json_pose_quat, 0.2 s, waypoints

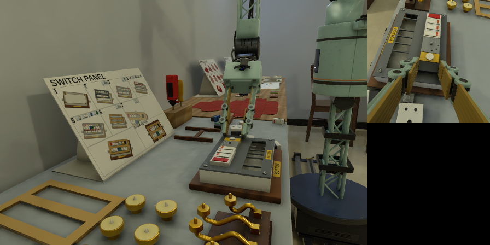R 417 794 82, -1 72 -70, 100 1 0, 44. Base. Camera 284 1504 304, 38 -89 -26, -92 -38 -5
{"arm": {"position": [0.417, 0.794, 0.082], "rotation": [0.276, -0.647, -0.656, -0.274], "gripper": 0.044}, "base": [0.000, 0.000, 0.000]}

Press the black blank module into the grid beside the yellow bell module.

{"arm": {"position": [0.417, 0.792, 0.067], "rotation": [0.269, -0.651, -0.658, -0.267], "gripper": 0.035}}
